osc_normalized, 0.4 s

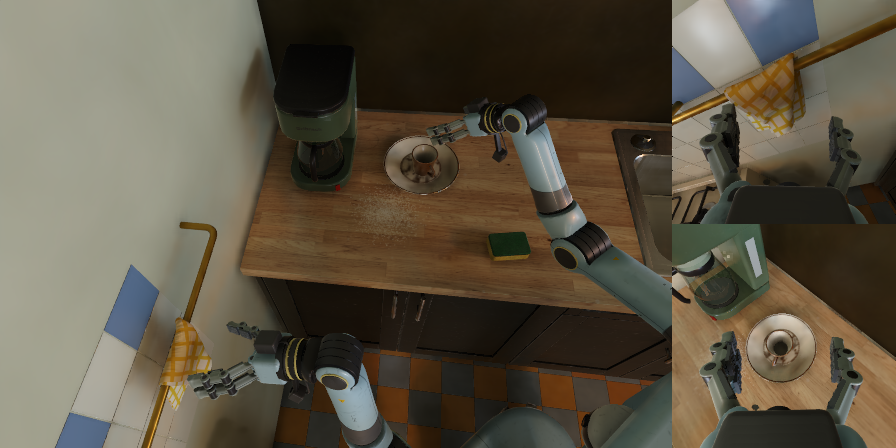R 797 -256 215, 76 4 -65, 6 -100 0, 104. L 625 487 299, 68 69 -25, 57 -71 -42, 104. Camera 311 402 1034, 45 -27 -85, -61 -79 -6

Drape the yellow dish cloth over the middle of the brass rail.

[0.000, 0.000, 0.000, 0.000, 0.000, 0.000, -1.00, -0.207, -0.212, -0.034, 0.000, 0.000, 0.000, -1.00]
